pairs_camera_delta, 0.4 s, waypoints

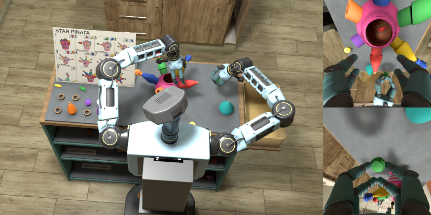R 276 -156 1940, -45 17 88, -36 86 -35, 25, tips 19 -19 130, 19 23 132, -19 7 126, -19 -7 127. L 92 -164 1853, 25 53 81, 8 -85 52, 84, tips 19 50 131, 19 -50 131, -19 -50 131, -19 49 131. Base. Camera 2566, 4 -52 -85

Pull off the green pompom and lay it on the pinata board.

R: position x=+10 y=+5 z=+61 rotation rx=-4.8 ry=+18.2 rz=-6.9 grip=-15 thumb thumb_x=+0 thumb_y=+6 thumb_z=-1 index index_x=+0 index_y=-11 index_z=-3 middle middle_x=+0 middle_y=-2 middle_z=+0 ring ring_x=+0 ring_y=+1 ring_z=-1 | L: position x=-47 y=-14 z=-11 rotation rx=+0.4 ry=-15.8 rz=+3.4 grip=+1 thumb thumb_x=+0 thumb_y=+0 thumb_z=+0 index index_x=+0 index_y=+0 index_z=+0 middle middle_x=+0 middle_y=+0 middle_z=+0 ring ring_x=+0 ring_y=+1 ring_z=+0 | base forward=+0 left=+0 turn_left=+0.0
